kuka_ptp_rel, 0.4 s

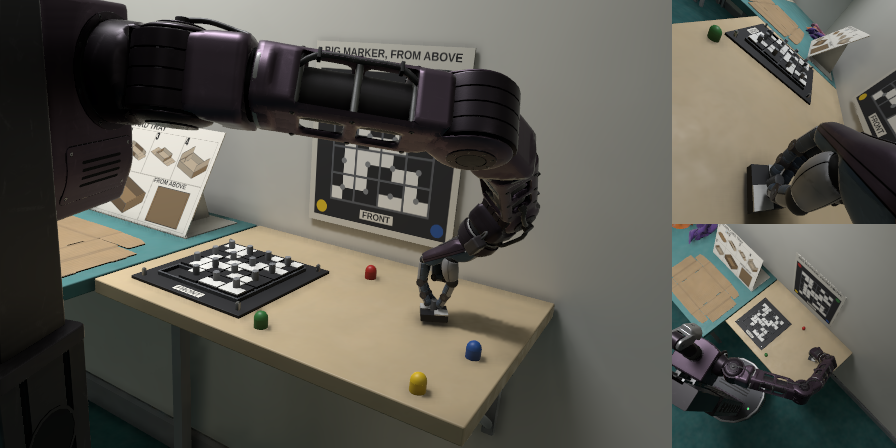R joints 76 83 -109 74 142 -54 -96, 385 -444 36, 0 -1 -100, 49 87 -1, 6, tips 13 31 104, 20 50 105, 5 49 105, -8 34 54, -18 33 48. Torso joints 644. Base. Camera -483 -465 404, 94 21 -28, 23 -97 6

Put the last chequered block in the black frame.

PTP_REL {A1 5.01, A2 2.77, A3 4.21, A4 15.70, A5 -12.49, A6 -1.76, A7 10.80}
GRIP(0.0)
SET_middle({middle_x 0.0, middle_y -0.5, middle_z -1.2})
SET_ring({ring_x 0.1, ring_y 1.0, ring_z -1.4})
SET_little({little_x -0.5, little_y 1.0, little_z -1.2})
